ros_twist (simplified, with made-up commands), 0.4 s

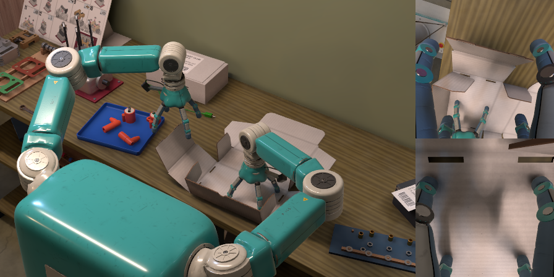R 495 -80 12, 0 0 -100, -73 69 0, 126, tips 0 -73 123, 73 0 123, 0 73 123, -73 0 123. L 480 172 181, 0 -2 -100, 47 88 -2, 126, tips 0 71 123, 72 0 123, 0 -71 124, -69 0 125. Base. Camera -624 -695 1296, 63 43 -64, 56 -83 -1

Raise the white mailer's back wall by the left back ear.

right_twist: {linear: {x: 0.000, y: 0.000, z: 0.000}, angular: {x: 0.00, y: 0.00, z: 0.00}}
right_gripper: {position: 0.117}
right_thumb: {thumb_x: 0.000, thumb_y: 0.000, thumb_z: 0.000}
right_index: {index_x: 0.000, index_y: 0.000, index_z: 0.000}
right_middle: {middle_x: 0.000, middle_y: 0.000, middle_z: 0.000}
right_ring: {ring_x: 0.000, ring_y: 0.000, ring_z: 0.000}
left_twist: {linear: {x: 0.057, y: -0.037, z: -0.015}, angular: {x: 0.00, y: -0.01, z: -0.18}}
left_gripper: {position: 0.114}
left_thumb: {thumb_x: 0.000, thumb_y: -0.009, thumb_z: 0.000}
left_index: {index_x: -0.015, index_y: 0.000, index_z: 0.001}
left_middle: {middle_x: 0.000, middle_y: 0.008, middle_z: -0.002}
left_ring: {ring_x: 0.012, ring_y: 0.000, ring_z: 0.001}
cmd_vel: {linear: {x: 0.000, y: 0.000}, angular: {z: 0.000}}
